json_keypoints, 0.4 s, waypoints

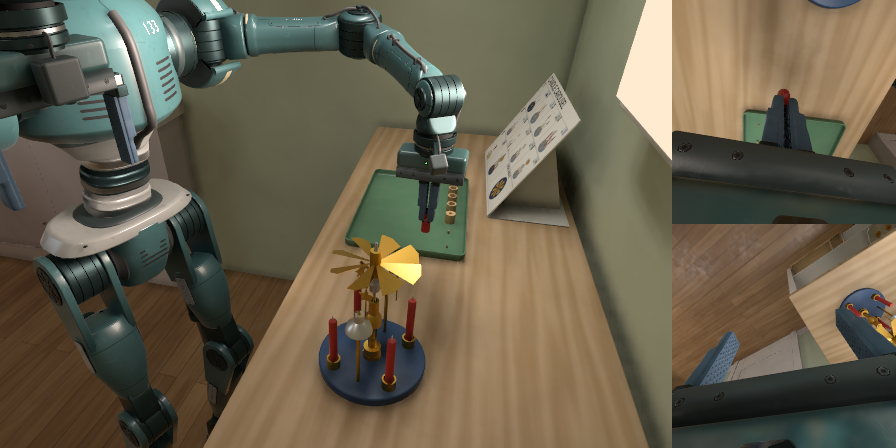R 362 -229 404, 0 0 -100, 0 100 0, 110. L 552 242 183, 0 0 -100, -97 -25 0, 4. Base. Camera 815 -423 598, -48 70 -53, 83 56 -1
{"right": {"points": [361.5, -228.8, 523.9, 361.5, -293.8, 403.9, 361.5, -163.8, 403.9]}, "left": {"points": [551.3, 242.0, 303.1, 540.4, 239.0, 183.0, 563.2, 244.9, 183.1]}, "base": [0.0, 0.0, 0.000]}

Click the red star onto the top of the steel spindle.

{"left": {"points": [558.7, 113.4, 384.1, 549.3, 111.7, 264.1, 569.0, 115.5, 264.2]}, "base": [0.0, -0.1, 0.000]}
